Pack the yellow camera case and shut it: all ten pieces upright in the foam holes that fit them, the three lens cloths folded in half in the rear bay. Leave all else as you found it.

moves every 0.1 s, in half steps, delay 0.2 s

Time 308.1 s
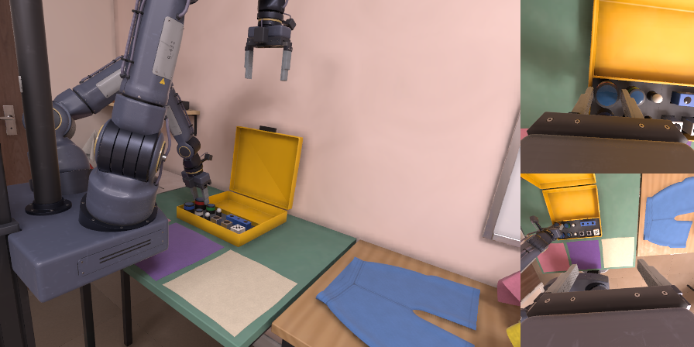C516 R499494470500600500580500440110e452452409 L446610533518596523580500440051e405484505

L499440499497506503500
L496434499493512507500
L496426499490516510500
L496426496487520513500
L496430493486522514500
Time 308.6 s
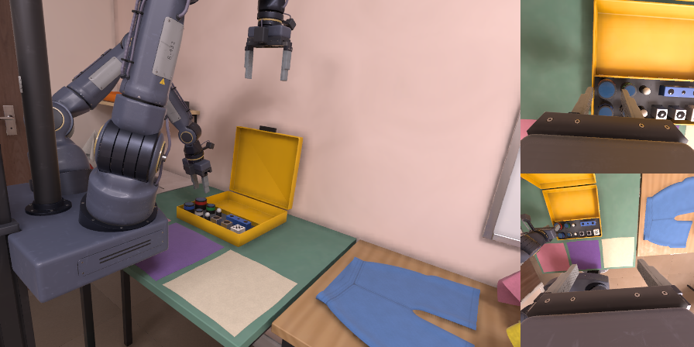C516 R499493470500600500580500440110e452452409 L446596533515597519576501435051e390477511

L496432493486520514500
L497440494487518513500
L497452497490514510500
L497468497493510507500
L497480497496506504500
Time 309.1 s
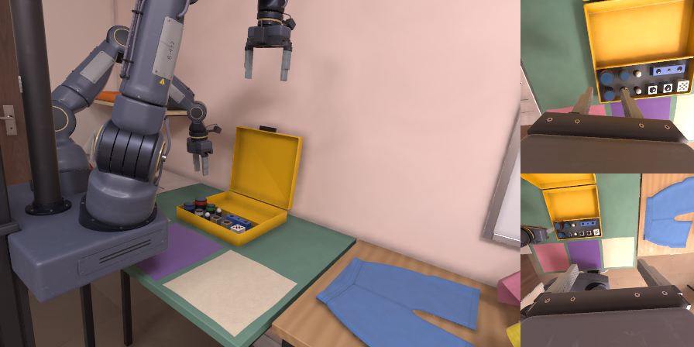C516 R499493470500600500580500440110e452452409 L445580532506600506564500423051e380474516

hold
L499496499
hold
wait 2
B492495500
B479486500
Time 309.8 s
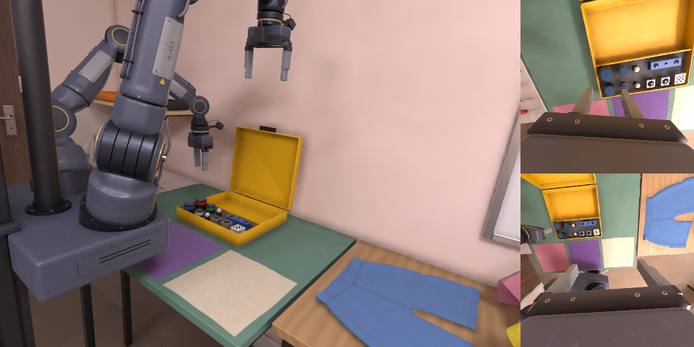C516 R499493470500600500580500440110e452452409 L445577532504600504562500421051e379474516

B466477500
B460473500
L500498494500500500500 B461473500
L500502503 B470479500
B485490500
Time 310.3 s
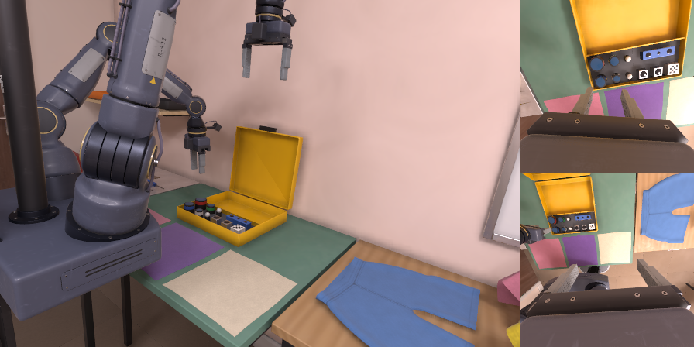C516 R498493452500600500580500440110e451452390 L444577515505600504562500421051e378474497

hold
hold
hold
hold
hold
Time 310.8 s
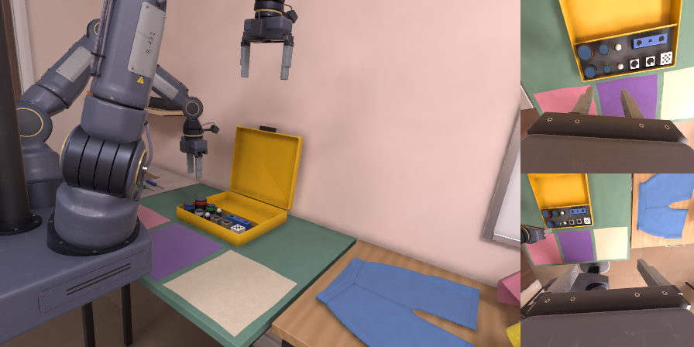C516 R498494447500600500580500440110e451452386 L444578509504600503562500421051e378475493

hold
hold
hold
hold
hold
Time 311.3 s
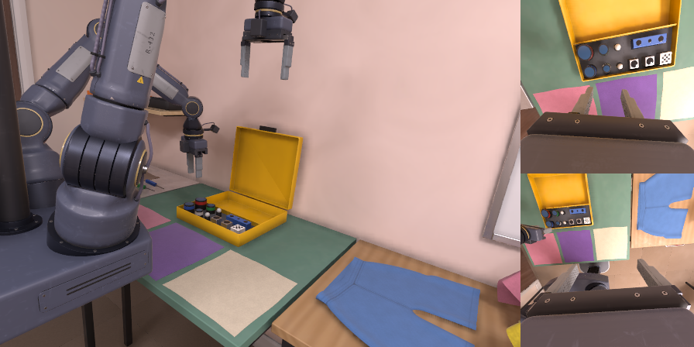C516 R498493446500600500580500440110e451452386 L444577508504600503562500421051e378474492

R497506497e500508503 L499506499e501508501
R499522499e500522503 L499520499e501524501
R499538499e500538503 L499538499e501540501
R499550499e501546501 L499550499e504548501
R496552499e500546500 L499554499e506550503
R497548497e500544500 L499548499e503548503
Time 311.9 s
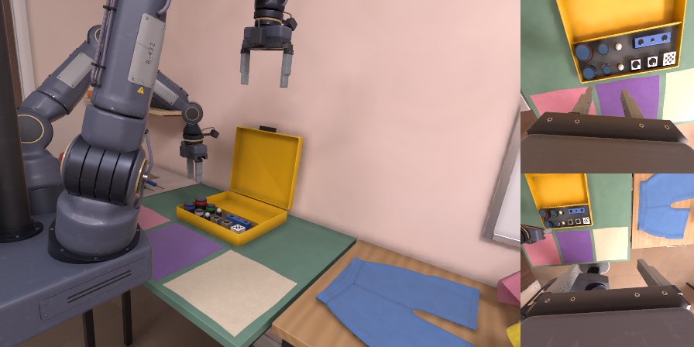C516 R498501446500600500580500440110e451459385 L444585508505600503562500421051e379481493

R497544497e500544503 L497544500e501546501
R499534499e500544506 L499534499e499542499
R497518500e500536508 L499520499e496530499
L499504499
hold
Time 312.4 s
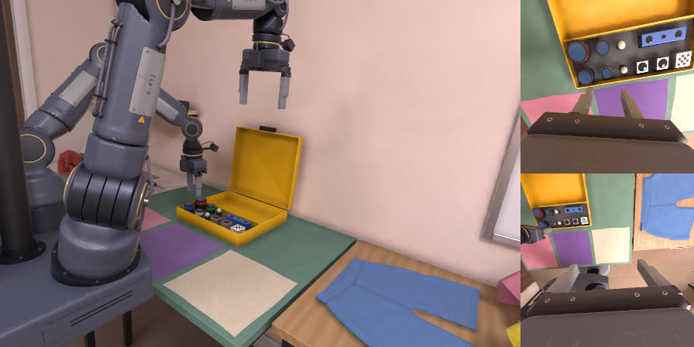C516 R498511446500600500580500440110e451469386 L444595508504600503562500421051e378492493

hold
hold
R496506499500498500460 L497500497500502500500
R490512499500494500460 L494500494500506500500
R483524500500486500460 L490502490500510500500
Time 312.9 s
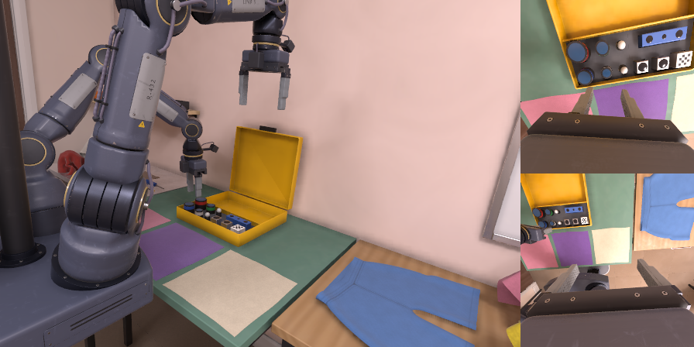C516 R497511446500600500580500440110e451470386 L444595508504600503561500421051e378492493

R477536500500480500500 L487504487500516500500
R472550503500474500460 L484504482500520500500
R465560505500470500460 L480506478501526501500
R459566505501466499500 L479506476500528503500
R458566503501464499500 L476506476500528503500
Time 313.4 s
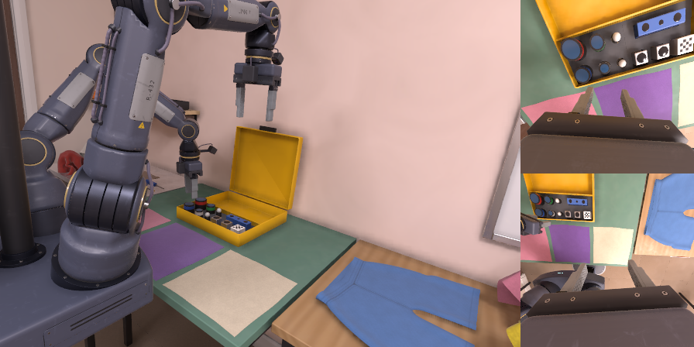C516 R492522447500600500590500456070e451469381 L441596505505600503549500413051e376491492

R460564503500466500500 L477506478500528500500
R460566506500466500500 L477506475500530500500
R460568506501466501500 L479506476499528501500
R460568503501466501500 L479506476500528503500
R460568503500464500500 L477506475501530501500
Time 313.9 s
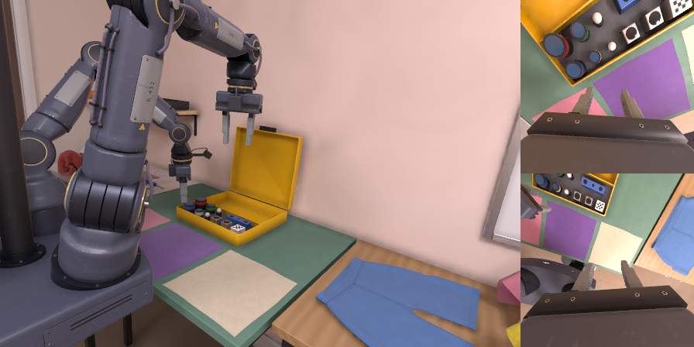C516 R482540449500600500599500486050e451470377 L436598499504600502525501403051e373490493

R462566505500466500500 L479506476500528500500
R459566505500466500500 L479506476499528501500
R459568505500466500500 L479508476500528503500
R459568505500464500500 L477506475501530501500
R462566505501466501500 L476506476500528500500
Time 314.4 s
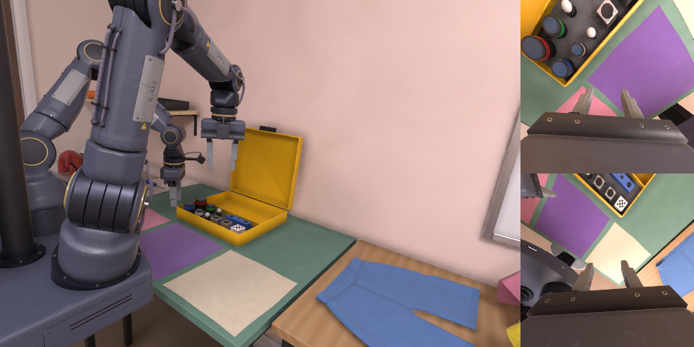C516 R472558450500600499599500517050e451469381 L430600493503600501499501400051e370489493

R460566503501466501500e489500534 L477506478499528501500
R460568503501464499500 L477506475499528501500
R459568505501464499500 L477506475500530503500
R460568503500464500500 L477506475501530501500
R462568505500466500500 L480508478501528501500
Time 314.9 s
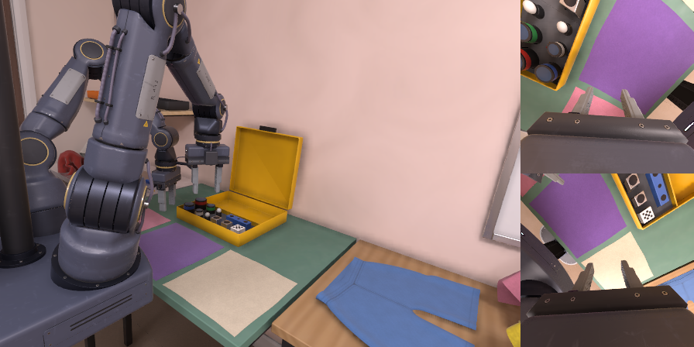C516 R462575451500600500588500547050e449470390 L425602487502600500474501404051e368488493

R462566505501466501500 L481508479499528501500
R463566503501466501500 L481508479499528501500
R466564503501466501500 L483510480500528500500
R470568502500470500500 L484512482501530501500
R475572503500476500500 L486516483500528503500
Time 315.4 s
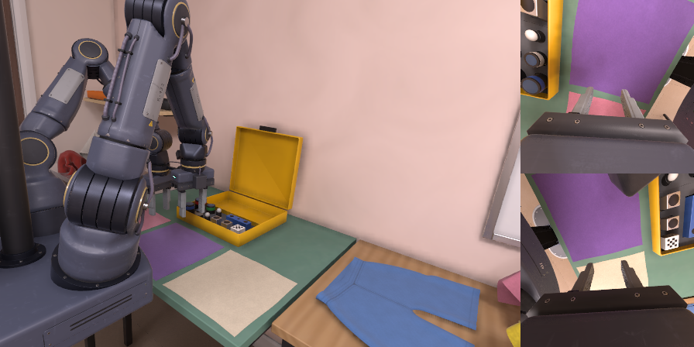C516 R453593453500600500570500571050e448473404 L420604482501600500450500413051e367488493

R482580502500486500500 L486534483499518501500
R487582502 L486554483e534526517
R493576499 L487558487e543530517
R497562497503500500500 L494550494e538526512
R500542497 L499534499e530520507
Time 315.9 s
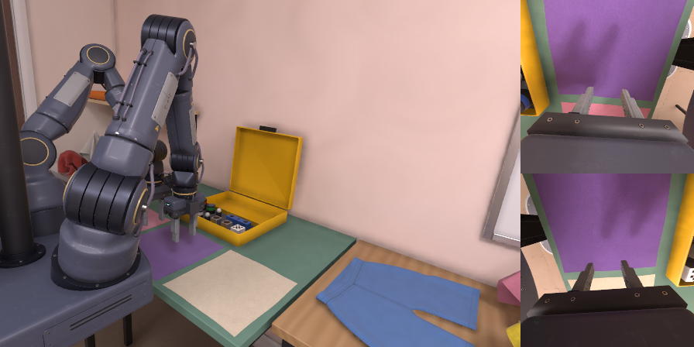C516 R448613453500600499561501579050e447482424 L417614478500600499439499421051e373493496

R500524497 L500520497e518514504
R500510500 L499508499e509506503
Le503504500
hold
hold
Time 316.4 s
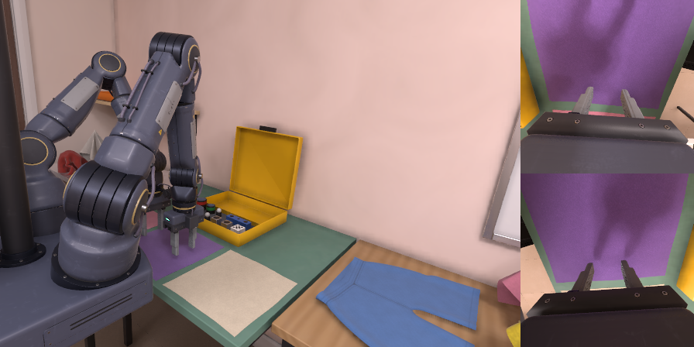C516 R448620453500600500561500579050e448486430 L417620478500600499439499421051e378496497

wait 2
R500498497
hold
R499498496
hold
R499498499
hold
R500500500 L500500497
